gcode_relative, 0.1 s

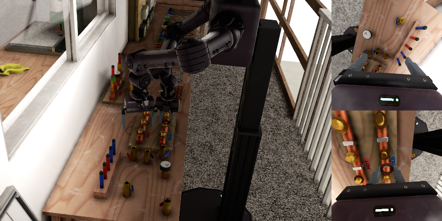R 289 32 103, 0 -1 -100, -100 0 0, 36. L 378 320 255, 0 0 -100, 94 34 0, 110. Base. Camera 188 1592 1097, 6 -86 -51, -99 -10 6

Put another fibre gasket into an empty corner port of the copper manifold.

T1 G91 G1 X0.9 Y14.9 Z-1.7 A0.0 B0.0 C0.0 S32.5
T2 G91 G1 X0.0 Y0.5 Z-0.2
